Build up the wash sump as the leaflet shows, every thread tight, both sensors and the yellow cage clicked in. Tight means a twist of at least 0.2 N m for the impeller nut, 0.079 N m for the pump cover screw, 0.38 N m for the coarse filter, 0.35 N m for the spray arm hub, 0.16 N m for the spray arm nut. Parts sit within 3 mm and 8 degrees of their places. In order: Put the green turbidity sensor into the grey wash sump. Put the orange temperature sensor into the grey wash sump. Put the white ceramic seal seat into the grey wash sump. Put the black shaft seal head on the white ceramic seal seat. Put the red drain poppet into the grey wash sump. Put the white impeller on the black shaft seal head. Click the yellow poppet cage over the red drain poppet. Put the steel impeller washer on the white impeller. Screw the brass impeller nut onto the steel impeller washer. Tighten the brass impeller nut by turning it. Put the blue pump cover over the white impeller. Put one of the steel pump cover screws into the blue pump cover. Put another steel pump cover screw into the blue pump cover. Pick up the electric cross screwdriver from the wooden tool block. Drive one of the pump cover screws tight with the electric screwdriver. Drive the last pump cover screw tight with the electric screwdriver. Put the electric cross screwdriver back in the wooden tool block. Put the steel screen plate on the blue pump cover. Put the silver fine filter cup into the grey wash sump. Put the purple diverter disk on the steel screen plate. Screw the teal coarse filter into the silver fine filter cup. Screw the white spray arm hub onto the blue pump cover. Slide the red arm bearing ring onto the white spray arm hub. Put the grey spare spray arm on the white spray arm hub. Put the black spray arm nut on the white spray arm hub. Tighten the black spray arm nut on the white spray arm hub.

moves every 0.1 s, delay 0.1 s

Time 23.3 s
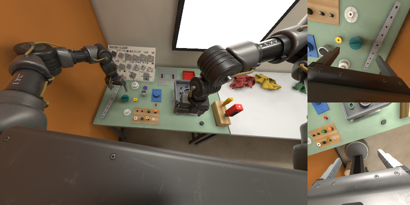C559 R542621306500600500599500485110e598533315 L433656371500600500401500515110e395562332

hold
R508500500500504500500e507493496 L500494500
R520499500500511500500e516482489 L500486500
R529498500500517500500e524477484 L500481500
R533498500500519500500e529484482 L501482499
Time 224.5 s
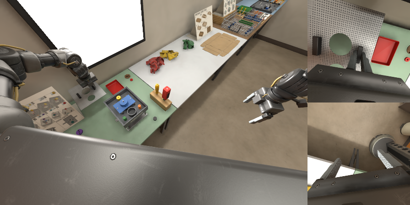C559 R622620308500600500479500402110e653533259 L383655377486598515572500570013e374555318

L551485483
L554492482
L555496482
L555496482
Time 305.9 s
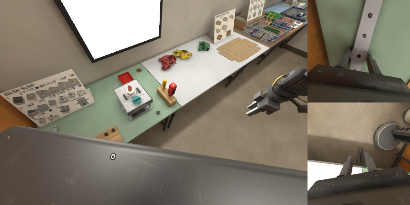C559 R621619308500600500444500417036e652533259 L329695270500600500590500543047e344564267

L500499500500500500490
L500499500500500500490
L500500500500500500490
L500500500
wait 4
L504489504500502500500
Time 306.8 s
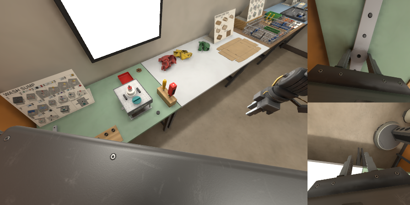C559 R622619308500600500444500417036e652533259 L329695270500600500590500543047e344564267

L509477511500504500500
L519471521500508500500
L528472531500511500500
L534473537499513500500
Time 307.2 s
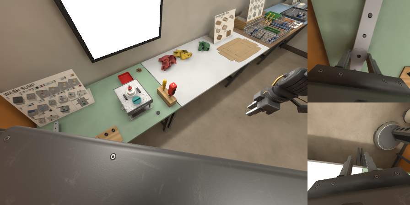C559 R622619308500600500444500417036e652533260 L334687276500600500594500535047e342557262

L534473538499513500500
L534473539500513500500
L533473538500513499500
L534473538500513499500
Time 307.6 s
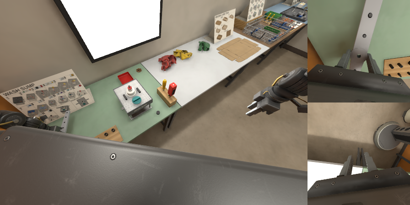C559 R621619308500600500444500417036e652533259 L346677289499600500598501520047e342553259

L534473538500513500500
L536473538500513500500
L537474537500513500500
L539476536500513500500
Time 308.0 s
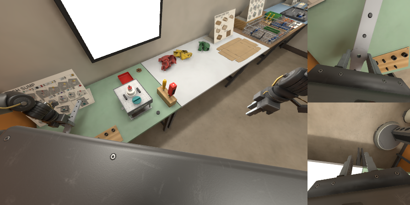C559 R621619308500600500444500417036e652533260 L362664307500600500600500499047e342553264

L541478534500513500500
L543480531500513500500
L545481529500513500500
L547481529499513500500
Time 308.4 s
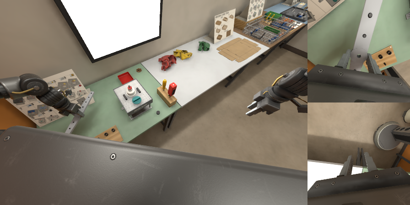C559 R622619308500600500444500417036e652533259 L377656319500600500598500482047e346556277

L547481529499513500500
L547481529500512500500
L546481529500513500500e526494545
L547481529500513499500e530483547
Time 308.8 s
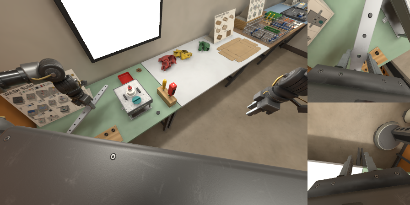C559 R621619308500600500444500417036e652533259 L396649330500600500594500465047e354559294

L546481529500513500500e535476548
L546481528500513500500e537472544
L546480529500513500500e540469541
L546481528500513500500e543475537
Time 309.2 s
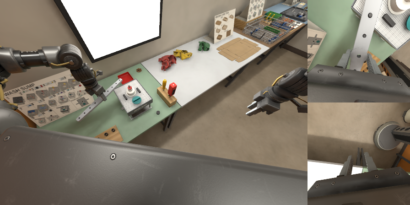C559 R621620308500600500444500417036e652533259 L417640344500600500584500446047e368550313

L546481529500513500500e544477533
L546481529500513499500e546477529
L546481529501513499500
L546481528501513500500
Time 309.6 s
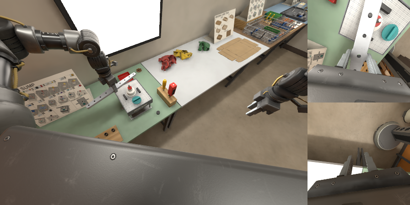C559 R621619308500600500444500417036e652533259 L436632356500600499573499431047e386540327

L545483527500512500500
L539493524500511500500
L530505518501509500500
L517516510501506500500
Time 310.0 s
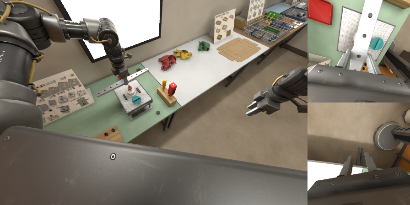C559 R621620308500600500444500417036e652533259 L453628367500600499560500420047e404536335

L505520504500503499500
L499516500500501499500
L498509499
hold
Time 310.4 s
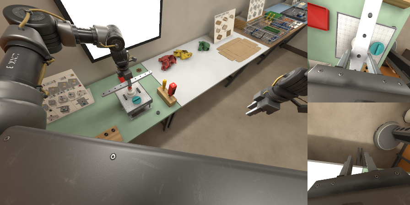C559 R622619308500600500444500417036e652533259 L456635368500600500557500418047e410540338

L501501500
L501500500
hold
hold
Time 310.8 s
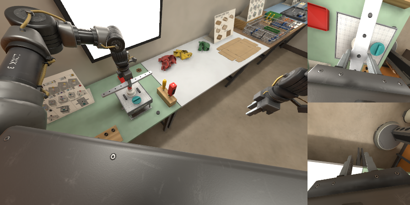C559 R621620308500600500444500417036e652533259 L456635368500600500557500418047e409541338

hold
hold
hold
hold
L499500497
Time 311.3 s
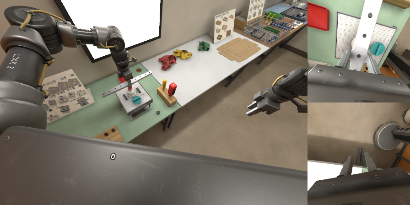C559 R622619308500600500444500417036e652533259 L456635368500600500557500418047e410541338

L498500495
hold
hold
hold
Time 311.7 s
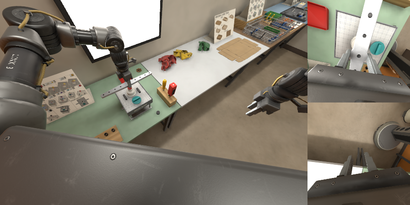C559 R621619308500600500444500417036e652533259 L456635367500600500557500418047e409541337

hold
hold
L500502500
L501504500
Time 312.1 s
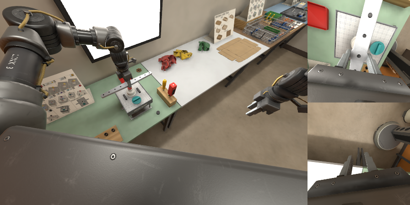C559 R621619308500600500444500417036e652533259 L456635367500600500557500418047e409541337

L501505500
L500506500
L500510500
L500513500
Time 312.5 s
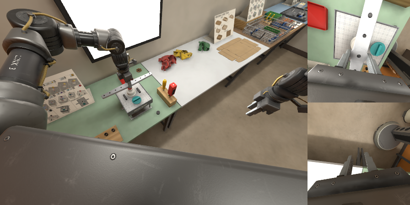C559 R621619308500600500444500417036e652533259 L456638367500600500557500418047e409542338

L500515500
L499515500
L500509500
L500503499
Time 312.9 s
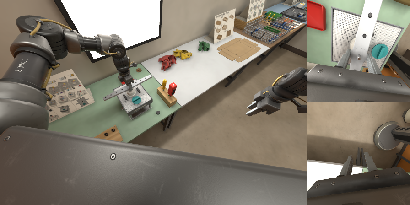C559 R621619308500600500444500417036e652533259 L456644367500600500557500418047e410546338

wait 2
L500501500
L500501500500501500510
L500501500500501500507
hold
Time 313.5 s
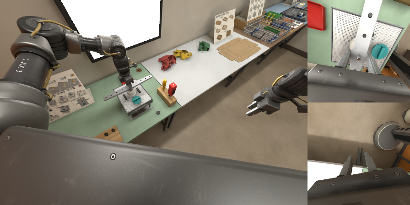C559 R621619308500600500444500417036e652533260 L456644367500600500557500418047e410547338

hold
hold
hold
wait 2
L500497500
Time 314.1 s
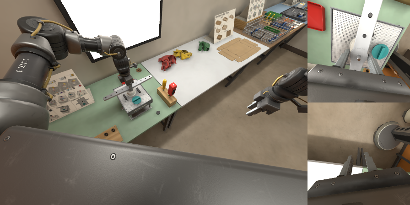C559 R621619308500600500444500417036e652533259 L456644367500600500556500417054e410547338

L500493500
L500486500
L500478500
L508475496500501500500e502480499
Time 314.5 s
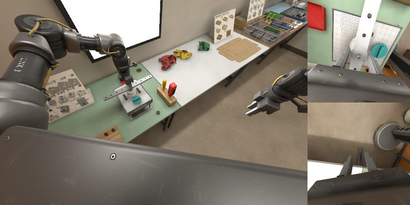C559 R621619308500600500444500417036e652533259 L456643367500600500556500417054e410545338

L522477488500504500500
L536482481500507501500
L545487478500508501500
L548498476499509500500
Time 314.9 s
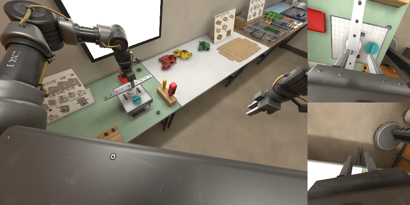C559 R622619308500600500444500417036e653532259 L464632363500600500552500414054e414538339

L548512476499509500500
L544525478500509500500
L542532479500509500500
L539535480500509500500
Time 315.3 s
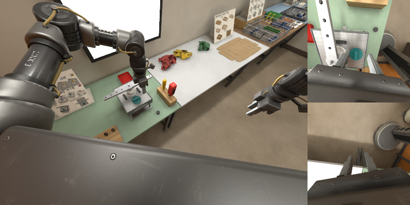C559 R621619308500600500444500417036e652532259 L483636354499600500541500409054e429541341

L540536479500509499500
L538537481500509499500
L535541482500510500500
L529545485500510500500
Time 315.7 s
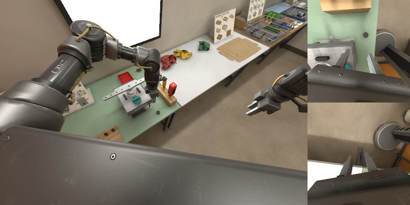C559 R621619308500600500444500417036e652532259 L497648346500600500530500405054e446552341

L520550489501509499500e528533491
L510553494501509499500
L503553498501509500500
L500548500500507500500
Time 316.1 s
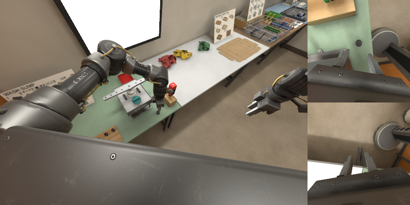C559 R621619308500600500444500417036e652533259 L508671341500600500515500401054e458566338

L499536501
L499522501
L499511500
L499505500
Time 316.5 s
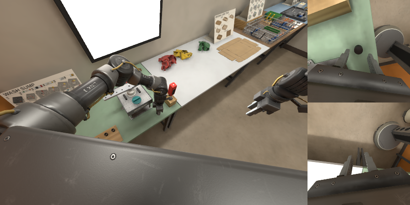C559 R621619308500600500444500417036e652533259 L508686341499600499509499400054e462577334

hold
hold
hold
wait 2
L501508500500501500500e499508496
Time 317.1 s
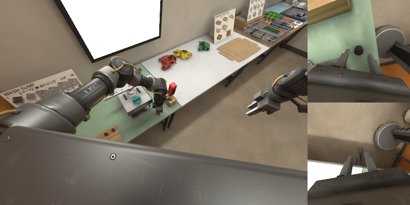C559 R621619308500600500444500417036e652533259 L508688341500600500509500400054e462578333

L501516500e501517493
L500518499e501519492
L500515500e501514493
L500509500e501506496
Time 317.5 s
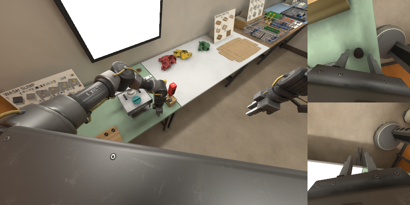C559 R621619308500600500444500417036e652533259 L508692341499600500508500400054e463584331

hold
hold
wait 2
L500500500500500500460
L500500500500500500460
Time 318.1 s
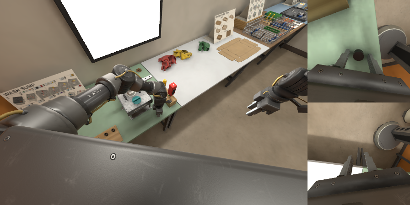C559 R621619308500600500444500417036e652533259 L508695341500600500508500400054e463585330

L500500500500500500460
L500499500500500500460
L500499500500500500471
hold
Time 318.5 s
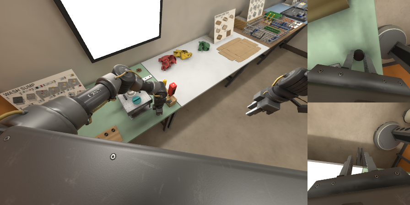C559 R621619308500600500444500417036e652533259 L508695341500600500508500400029e463585330

hold
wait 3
L500487500500496500500
L500472500500492500500
L499463500500487500500
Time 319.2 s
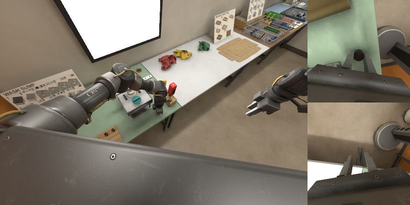C559 R621619308500600500444500417036e652533259 L508693341500600500510500401028e463584331

L499461500500483500500
L500460500500482500500
L499460500500481500500
L496460501500481500500
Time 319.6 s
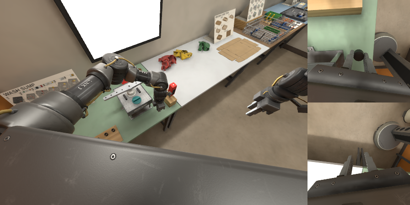C559 R621619308500600500444500417036e652533259 L509677341500600500531500405028e457575336

L492461503500481500500
L486465507499481500500
L481469510499481500500
L475473513499481500500e476475507
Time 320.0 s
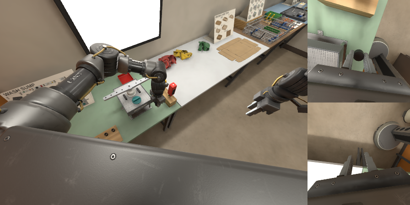C559 R621620308500600500444500417036e652533259 L505662343500600501556500417028e450567339

L470477514500481500500e473475506
L469480515500482500500e470479504
L468481515500482501500e471480502
L468481516500481501500e473478501
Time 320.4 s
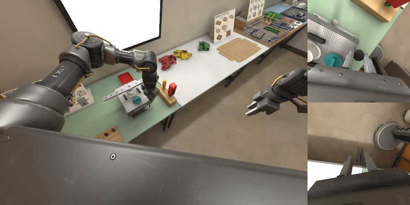C559 R621620308500600500444500417036e652533260 L493651349500600500578500437028e439558341

L468481516499481500500e472481501
L468482516499481500500e472482499
L468481516500481500500e475476497
L468481516500481500500e475478497
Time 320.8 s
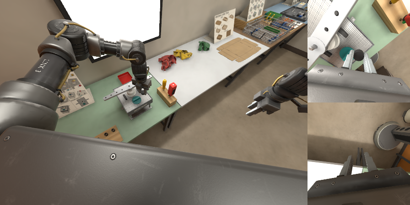C559 R621619308500600500444500417036e652533259 L480643356500600500592500461028e427550341

L468481515500481500500
L468480517500481500500
L467483515500482501500
L469481516500482500500e479482493
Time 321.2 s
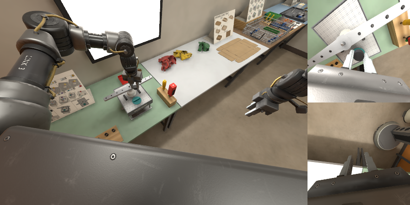C559 R621621308500600500444500417036e652533260 L466636362500600500599500487028e417544340

L470485515500482500500e483481493
L479497510500487500500
L490510504
L497514501500499501500
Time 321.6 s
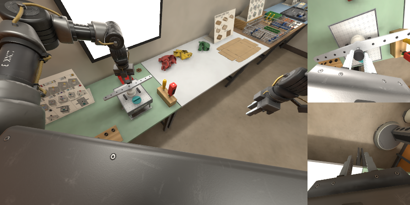C559 R622619308500600500444500417036e652533260 L456631367500600500600500508028e409537337

L500509501
hold
hold
L500500500
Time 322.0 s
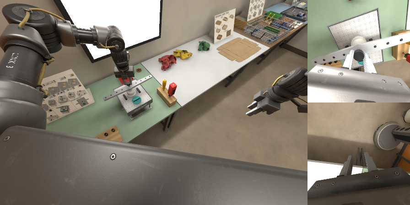C559 R621619308500600500444500417036e652533259 L456635367499600500600501508028e410540337

hold
L500500500
hold
hold
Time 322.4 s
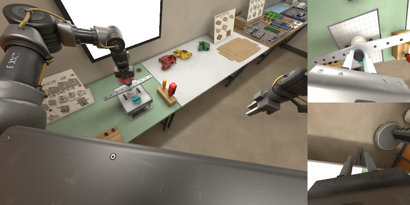C559 R621619308500600500444500417036e652533259 L456635367500600500600500508028e410540338

hold
L500502499
L500504499
L500506500
L500506500
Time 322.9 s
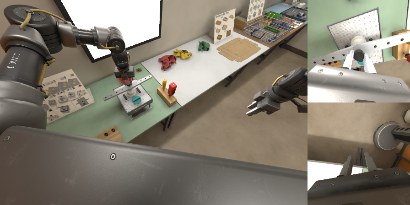C559 R621619308500600500444500417036e652533260 L456636367500600500600500508028e410540338

L500507500
L499508500
hold
L500502500
